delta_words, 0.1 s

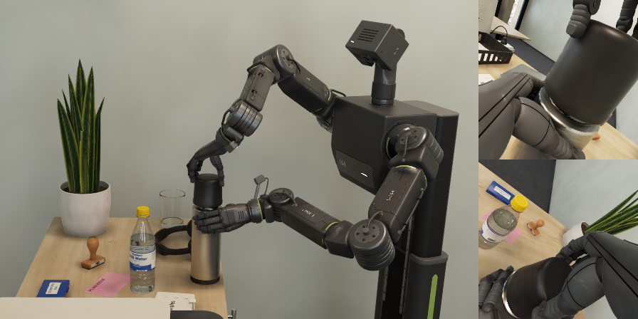R -60 567 1792, 4 99 14, -95 -1 32, 66, tips 13 0 105, 17 77 106, 3 80 105, -11 76 102, -23 76 91. L -59 669 1801, -80 34 49, 54 6 84, 71, tips 12 3 105, 17 -82 106, 4 -79 106, -10 -80 102, -23 -77 91. Camera 851, 1 27 96, 100 -4 0

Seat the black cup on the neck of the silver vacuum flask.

R right 1 down 2 near 2 cw 11 close 15t502545492i499471497m501486499r501492500l500501500 L left 2 near 2 tipaway 0 close 16t503455496i500520502m500517498r500510500l499497499
